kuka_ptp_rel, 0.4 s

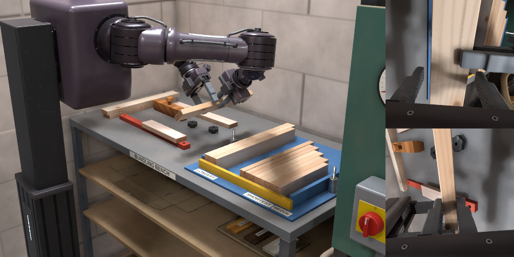R joints 85 37 -98 87 -45 27 -37, 531 -4 173, -6 70 -71, 6 -71 -71, 19. L joints 83 46 -98 102 -38 15 -28, 496 14 162, 6 -70 -71, 5 -71 71, 72. Torso joints 814. Base. Camera -490 -1245 685, 55 76 -36, 81 -59 -1

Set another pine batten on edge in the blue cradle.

R: PTP_REL {A1 0.46, A2 0.12, A3 -0.25, A4 0.16, A5 -0.53, A6 -0.26, A7 -0.09}
R: GRIP(12.7)
L: PTP_REL {A1 1.49, A2 3.27, A3 0.71, A4 1.96, A5 -1.68, A6 1.68, A7 -0.19}
